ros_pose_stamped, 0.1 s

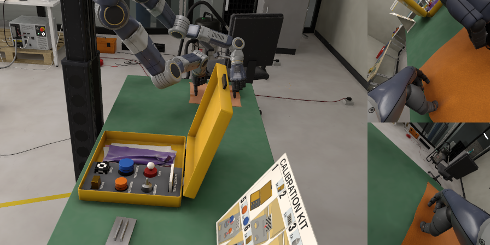R 366 248 16, 7 2 -100, -4 100 2, 28, tips 15 17 124, 15 77 125, 6 44 74, -10 40 66, -22 39 60. L 557 261 15, 10 0 -99, -4 100 -1, 33, tips 15 -13 124, 15 -80 125, 7 -44 74, -10 -40 66, -22 -39 59. Base. Camera 424 -1389 771, -6 86 -50, 99 10 6
right_pose: {position: {x: 0.3660, y: 0.2476, z: 0.0156}, orientation: {x: -0.022, y: 0.999, z: 0.009, w: 0.035}}
right_gripper: {position: 0.0283}
right_thumb: {thumb_x: 0.0149, thumb_y: 0.0174, thumb_z: 0.1243}
right_index: {index_x: 0.0152, index_y: 0.0774, index_z: 0.1251}
right_middle: {middle_x: 0.0064, middle_y: 0.0439, middle_z: 0.0744}
right_ring: {ring_x: -0.0101, ring_y: 0.0402, ring_z: 0.0662}
right_little: {little_x: -0.0215, little_y: 0.0392, little_z: 0.0596}
left_pose: {position: {x: 0.5567, y: 0.2606, z: 0.0151}, orientation: {x: -0.022, y: 0.998, z: -0.002, w: 0.050}}
left_gripper: {position: 0.0334}
left_thumb: {thumb_x: 0.0152, thumb_y: -0.0133, thumb_z: 0.1244}
left_index: {index_x: 0.0149, index_y: -0.0797, index_z: 0.1251}
left_middle: {middle_x: 0.0065, middle_y: -0.0438, middle_z: 0.0738}
left_ring: {ring_x: -0.0100, ring_y: -0.0400, ring_z: 0.0661}
left_little: {little_x: -0.0217, little_y: -0.0394, little_z: 0.0592}
base: {forward: 0.0000, left: 0.0000, turn_left: 0.000}

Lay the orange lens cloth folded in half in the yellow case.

right_pose: {position: {x: 0.3657, y: 0.2480, z: 0.0147}, orientation: {x: -0.022, y: 0.999, z: 0.010, w: 0.035}}
right_gripper: {position: 0.0253}
right_thumb: {thumb_x: 0.0149, thumb_y: 0.0208, thumb_z: 0.1243}
right_index: {index_x: 0.0152, index_y: 0.0744, index_z: 0.1251}
right_middle: {middle_x: 0.0064, middle_y: 0.0439, middle_z: 0.0746}
right_ring: {ring_x: -0.0102, ring_y: 0.0404, ring_z: 0.0660}
right_little: {little_x: -0.0213, little_y: 0.0392, little_z: 0.0597}
left_pose: {position: {x: 0.5566, y: 0.2604, z: 0.0145}, orientation: {x: -0.023, y: 0.998, z: -0.002, w: 0.051}}
left_gripper: {position: 0.0310}
left_thumb: {thumb_x: 0.0151, thumb_y: -0.0146, thumb_z: 0.1244}
left_index: {index_x: 0.0149, index_y: -0.0784, index_z: 0.1250}
left_middle: {middle_x: 0.0065, middle_y: -0.0438, middle_z: 0.0739}
left_ring: {ring_x: -0.0101, ring_y: -0.0402, ring_z: 0.0661}
left_little: {little_x: -0.0213, little_y: -0.0394, little_z: 0.0596}
base: {forward: -0.0002, left: -0.0003, turn_left: 0.000}
